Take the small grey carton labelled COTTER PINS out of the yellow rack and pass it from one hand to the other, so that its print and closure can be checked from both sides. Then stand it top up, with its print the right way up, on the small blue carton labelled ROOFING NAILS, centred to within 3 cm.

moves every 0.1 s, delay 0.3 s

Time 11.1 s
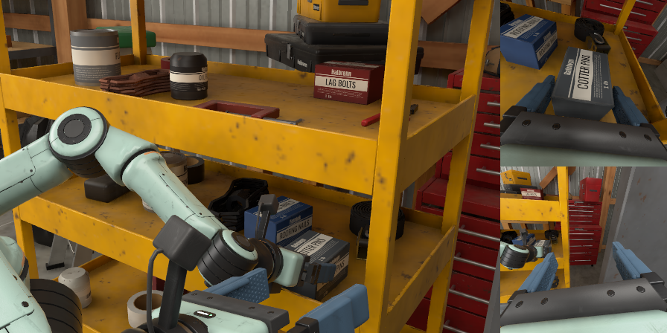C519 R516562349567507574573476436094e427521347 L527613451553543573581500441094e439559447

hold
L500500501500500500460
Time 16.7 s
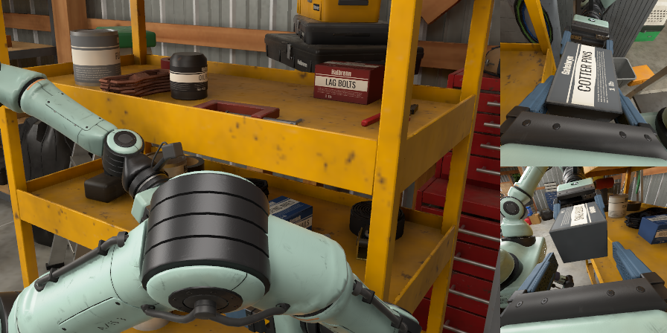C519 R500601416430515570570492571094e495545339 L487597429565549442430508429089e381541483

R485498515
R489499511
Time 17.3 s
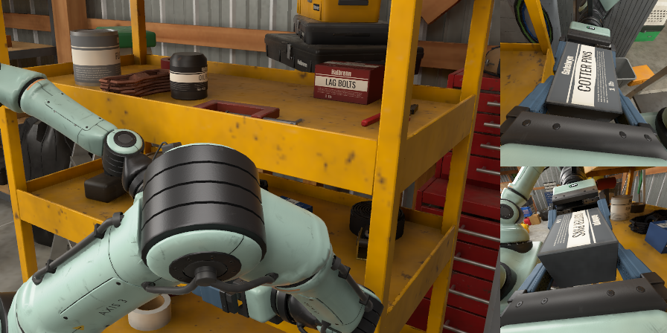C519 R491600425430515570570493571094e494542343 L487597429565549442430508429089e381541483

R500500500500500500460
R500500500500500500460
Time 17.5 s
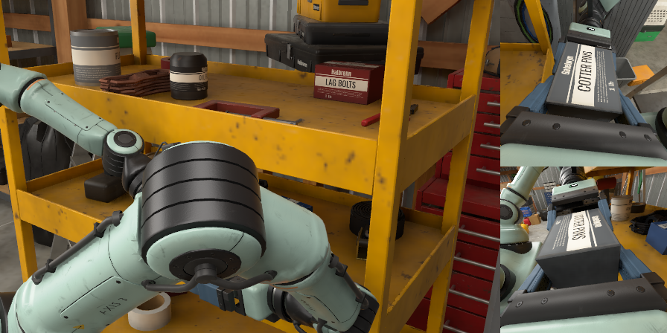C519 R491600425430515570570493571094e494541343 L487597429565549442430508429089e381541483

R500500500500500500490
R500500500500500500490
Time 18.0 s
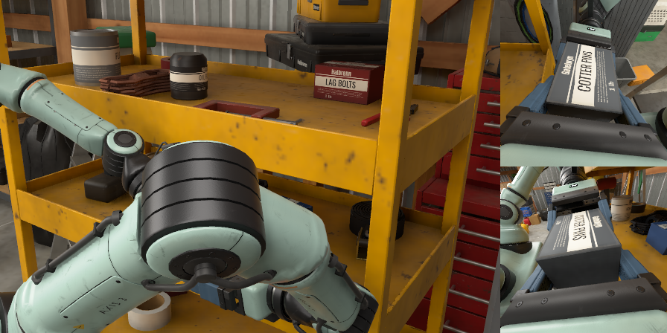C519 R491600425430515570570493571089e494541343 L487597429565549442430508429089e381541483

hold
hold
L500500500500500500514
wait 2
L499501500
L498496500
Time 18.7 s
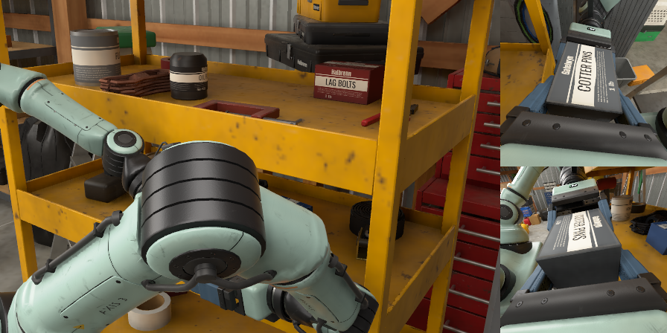C519 R491600425430515570570493571089e494541343 L487597429565549442430508429094e381541483

L497486500
L495472501e487487490
L494459502e482481484
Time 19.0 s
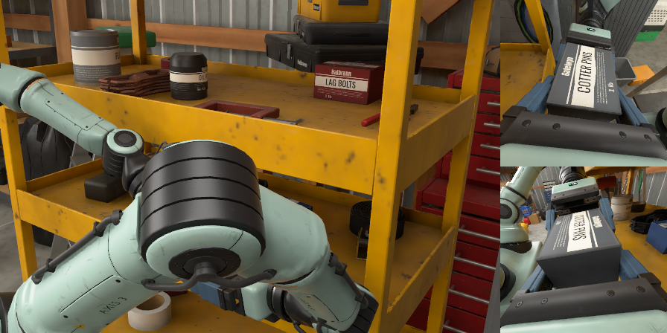C519 R491601425430515570570493571089e494541343 L487597429565549442430508429094e381541483

L492454503e480479480
L492454502
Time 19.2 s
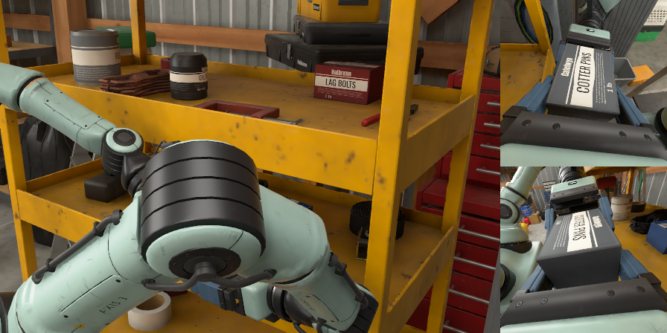C519 R491601425430515570570493571089e494541343 L486595429565549442430508429094e381540482

L493462501499500500500
L495471500
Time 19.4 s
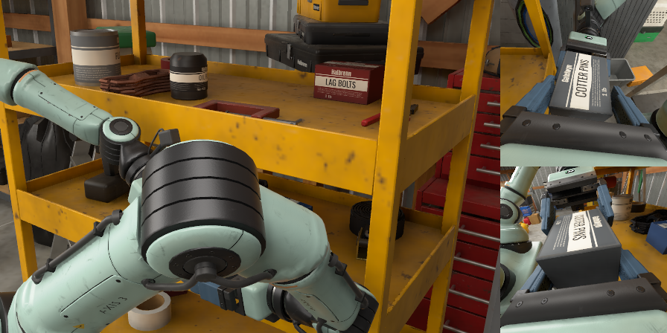C519 R491600425430515570570493571089e494541343 L485590429565549442430508429094e378538480

L497482500
hold
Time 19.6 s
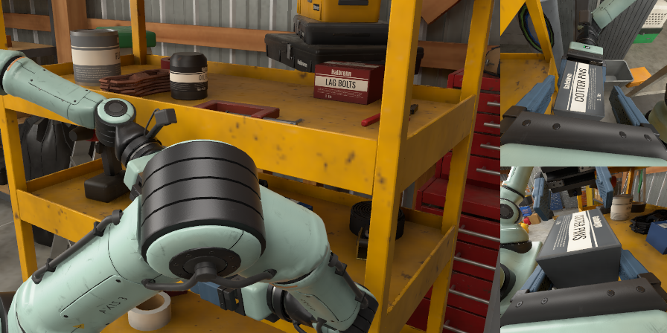C519 R491601425430515570570493571089e494541343 L484582430565549442430508429094e375534476

hold
hold
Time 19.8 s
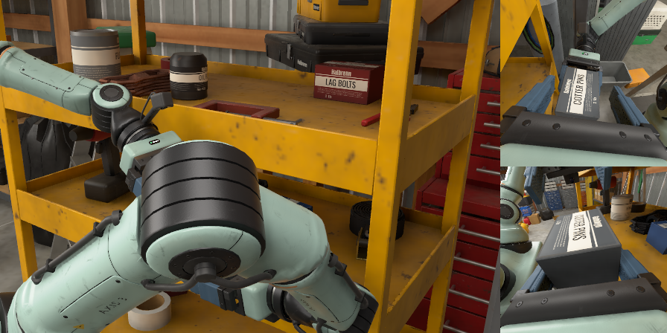C519 R491600425430515570570492571089e494541343 L483576430565549442430507429094e372531473

hold
R502500510501502501500
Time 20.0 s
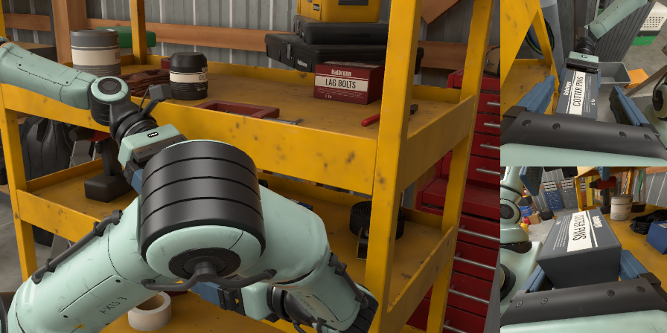C519 R491600425430515570570493571089e494541343 L483574430565549441430507429094e372531472

R506501521501505502500
R510502537501510503500 L500500500
R514503548501513504500
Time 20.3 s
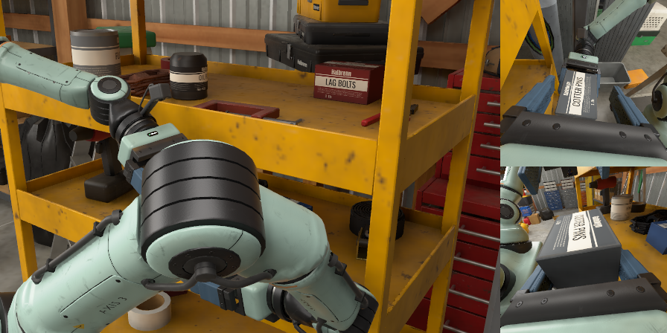C519 R491600425430515570570493571089e494541343 L483574430565549441430507429094e372531472

R516504557501515505500e522520509
R519503562502516505500e526524512
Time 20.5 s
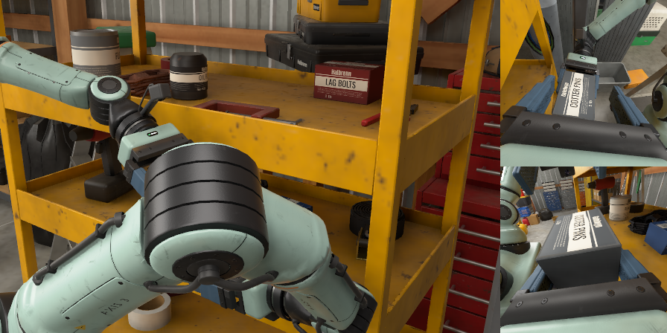C519 R491601428432515571571493570089e495542343 L483574430565549441430507429094e372531472

R521501564502517505500
R522499564502517505500
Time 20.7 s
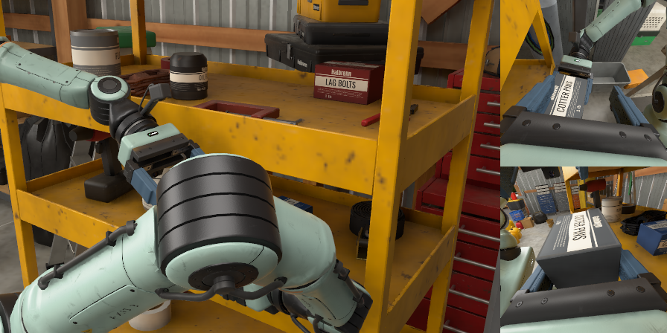C519 R493601435436513576576494565089e497545344 L483574430565549441430507429094e372531472

R522497561501516504500
R522495556501515503500
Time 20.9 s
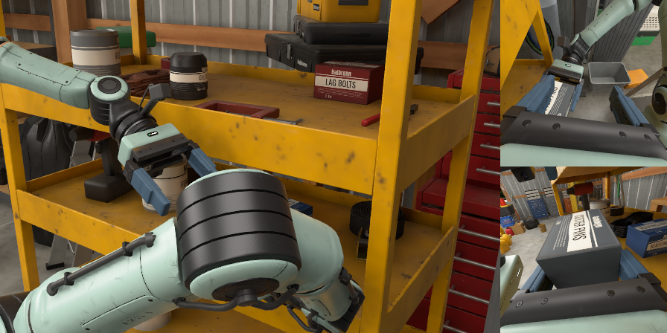C519 R496602445443511581581496558089e501548346 L483574430565549441430507429094e372531472

R522492551500513501500
R523490547498513500500
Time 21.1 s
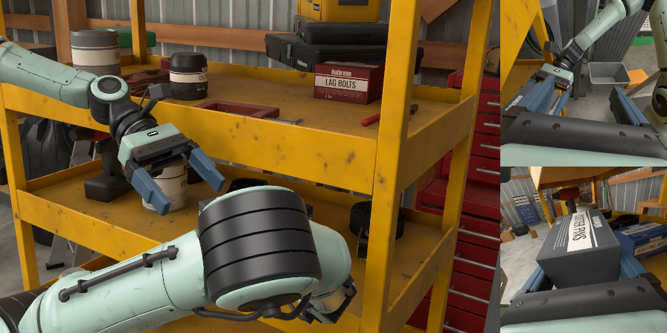C519 R499602455450509586587497550089e506553348 L483574430565549441430507429094e372530472

R524489545497513500500e508503524
R525489545495513499500e506501526
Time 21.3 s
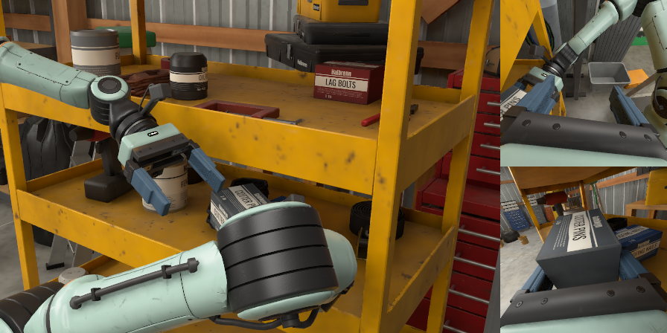C519 R503602465458508590591499542089e509557351 L483574430565549441430507429094e372530472

R525492545494513499500e506501528
R524494542494512498500e506502528
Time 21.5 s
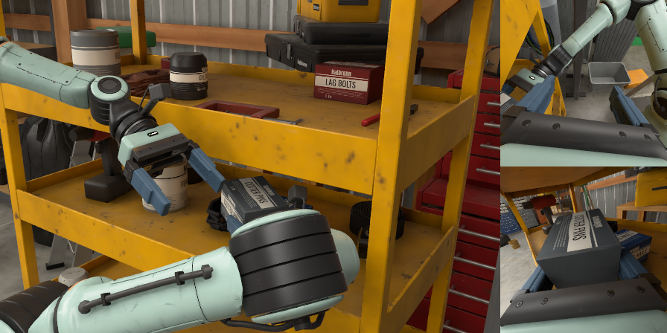C519 R506601473464509593593499536089e512559355 L483574430565549441430507429094e372530472

R520499535494510499500
R516503527495508499500
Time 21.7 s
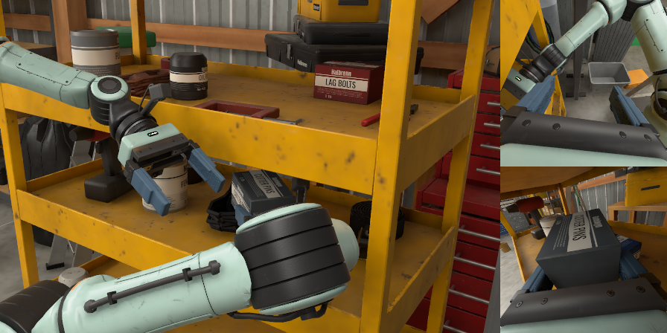C519 R510599480471511595596500529089e513559359 L483574430565549441430507429094e372530472

R510507518497506499500
R507508511
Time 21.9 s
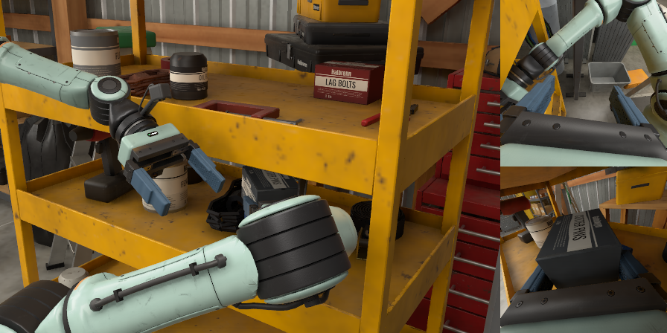C519 R514598488478515596598500522089e514559364 L483574430565549441430507429094e372531472

R503508505500502499500
R502505502
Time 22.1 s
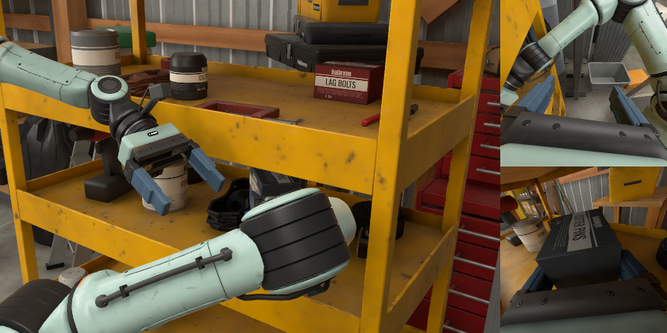C519 R517599493483519597598501517089e514559368 L483574430565549441430507429094e372530472

R501503501
hold
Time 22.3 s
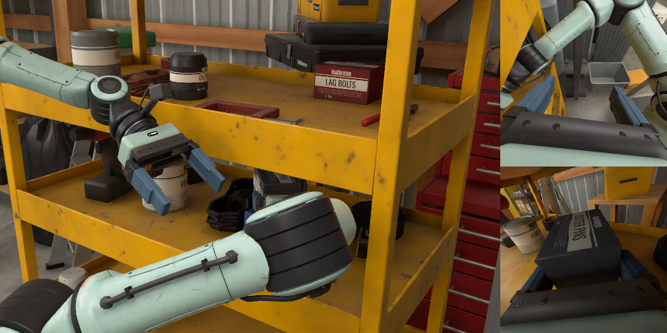C519 R518601495486521597599500514089e515562369 L483574430565549441430507429094e372530472

hold
hold
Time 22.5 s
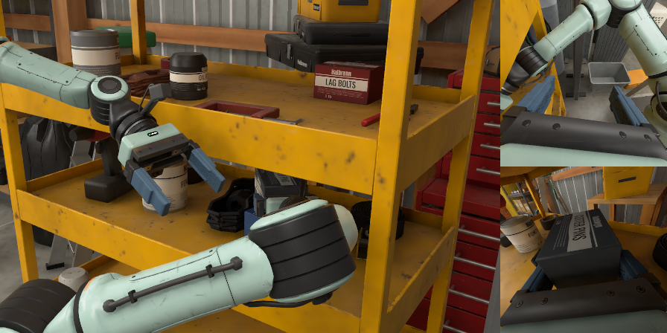C519 R518602496486521597599500514089e516563369 L483574430565549441430507429094e372530472

R500500500500500500514
hold
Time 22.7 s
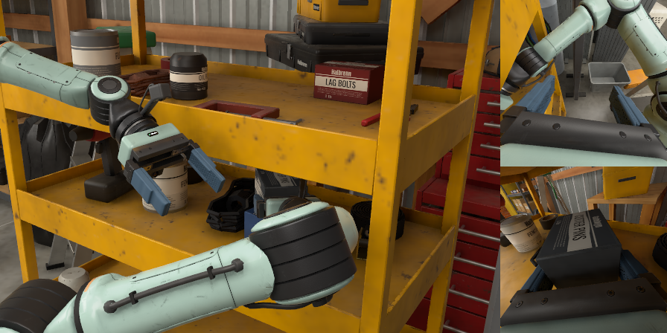C519 R518602496486521597599500514089e516564369 L483574430565549441430507429094e372530472

hold
hold
R501499494501500500500
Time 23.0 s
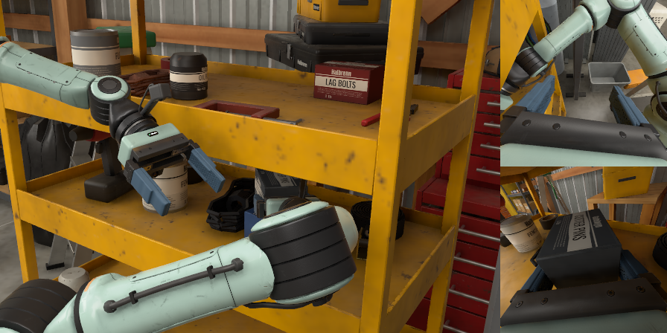C519 R518602496486521597599500514094e516563369 L483574430565549441430507429094e372530472

R502496484502500500500
R504495473503500501500
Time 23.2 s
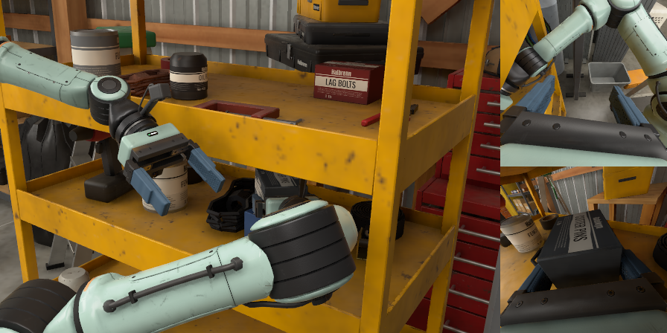C519 R518602496486521597599500514094e516563369 L483574430565549441430507429094e372530472

R505497466503500501500
R504502462504500501500
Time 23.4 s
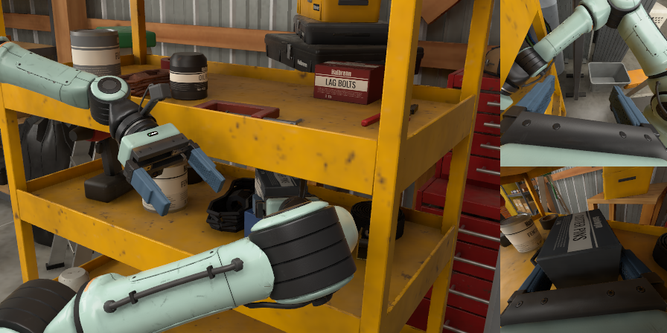C519 R518602496486521597599500514094e516564369 L483574430565549441430507429094e372530472

R500507460
R495510456503499501500
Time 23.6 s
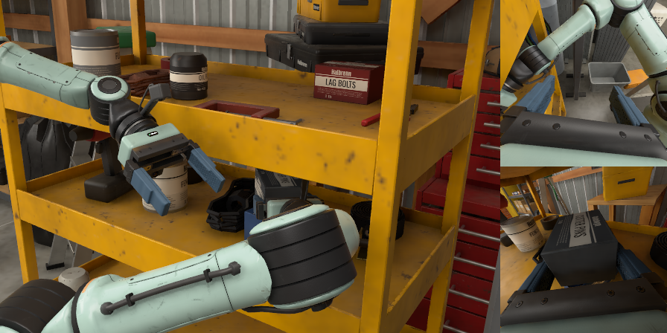C519 R519601492487519597599500514094e516563366 L483574430565549441430507429094e372530472

R488509451503498501500
R482508446503497501500e481491460
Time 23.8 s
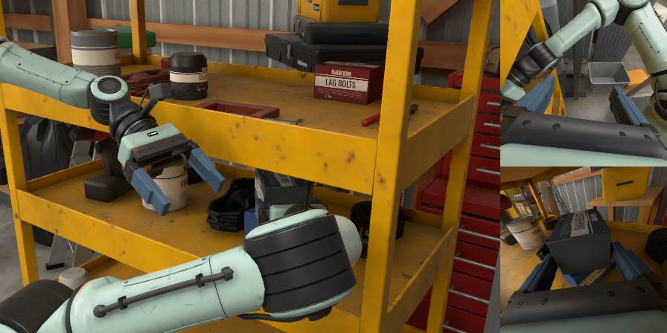C519 R520601486486517598599500514094e515562360 L483574430565549441430507429094e372530472

R478507445502497501500
R476506444501497501500
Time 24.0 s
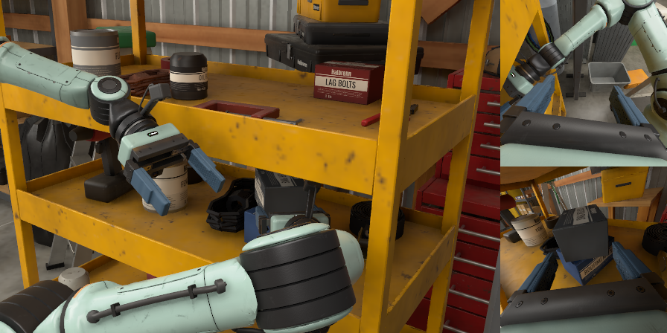C519 R520603479486516598599500514094e513563354 L483574430565549441430507429094e372530472

R474506444501497501500
R475505446501497501500
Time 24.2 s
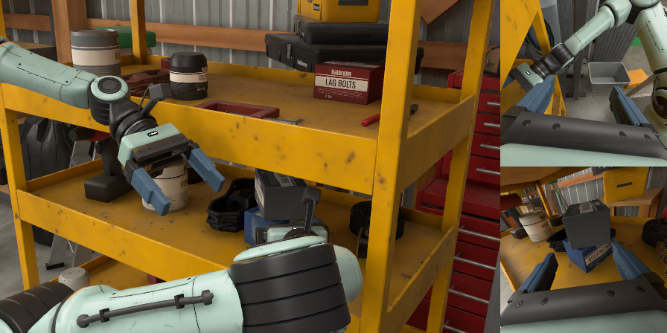C519 R517604470485514598599501515094e511562347 L483574430565549441430507429094e372530472

R476505452501497501500
R481504461501497501500
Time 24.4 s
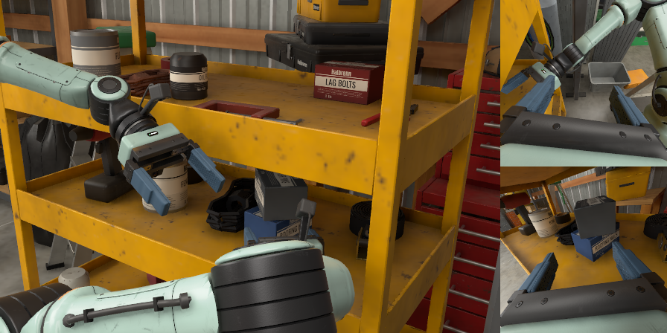C519 R514605461484513598599501516094e507560341 L483574430565549441430507429094e372530472

R485504472
R491503482
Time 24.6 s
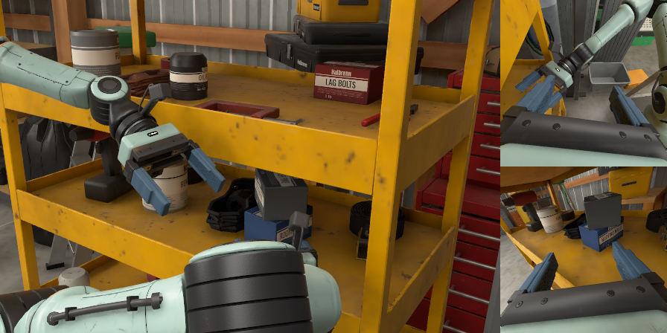C519 R510606452482512598598501518094e502557335 L483574430565549441430507429094e372530472

R495502491500499501500
hold
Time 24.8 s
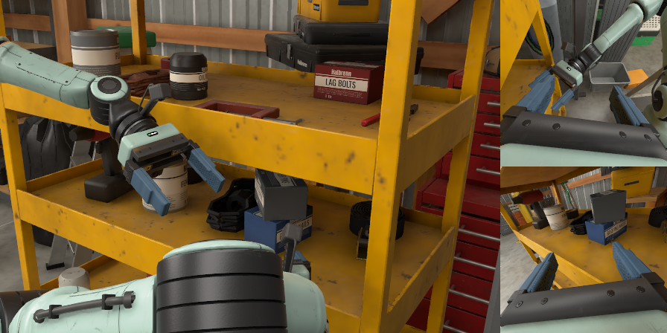C519 R506607445481512597598502519094e497555331 L483574429565549441430507429094e372530472

hold
R500500500
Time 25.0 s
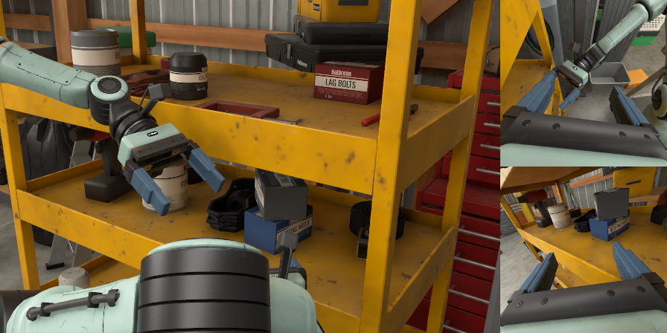C519 R504607441480511597598502520094e495554329 L483574430565549441430507429094e372530472

hold
hold
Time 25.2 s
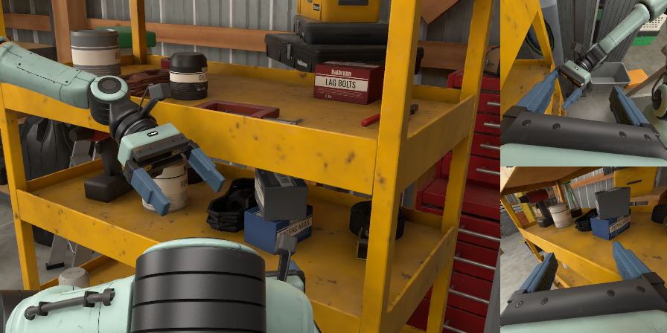C519 R504607440480511597598503520094e494553329 L483574430565549441430507429094e372530472

hold
hold
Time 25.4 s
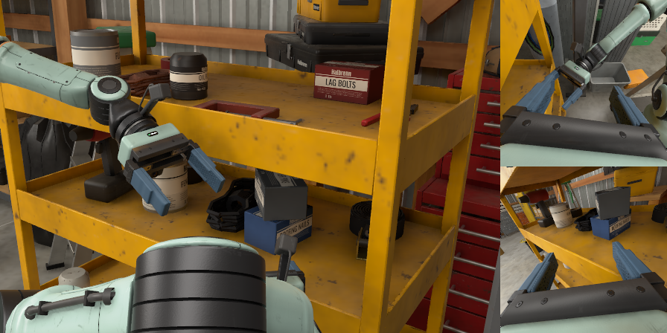C519 R504607440480511597598503520094e494553329 L483574430565549441430507429094e372530472

hold
hold
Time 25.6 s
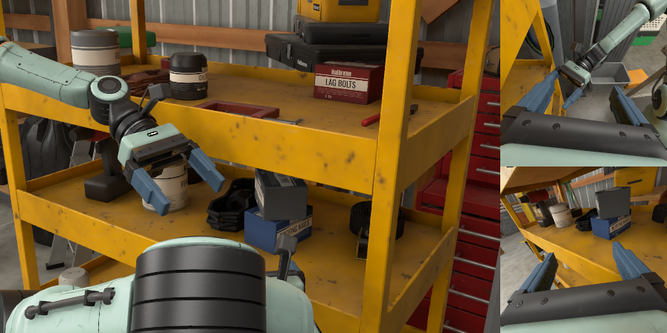C519 R504607440480511597598503520094e494553329 L483574430565549441430507429094e372530472

hold
hold
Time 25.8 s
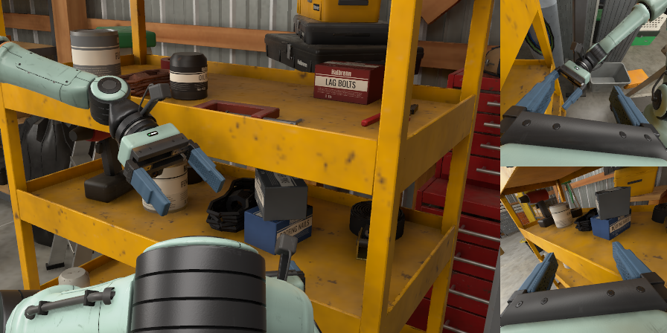C519 R504607440480511597598503520094e494553329 L483574430565549441430507429094e372530472

hold
hold
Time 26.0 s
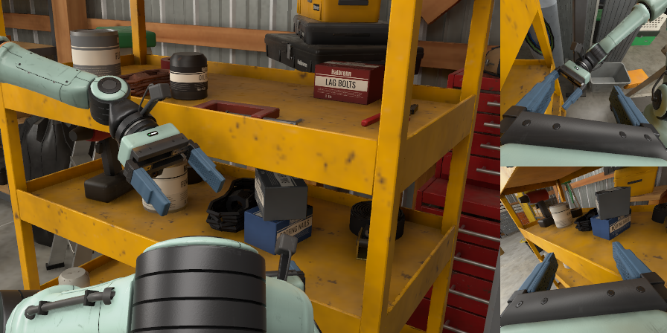C519 R504607440480511597598503520094e494553329 L483574430565549441430507429094e372530472

done
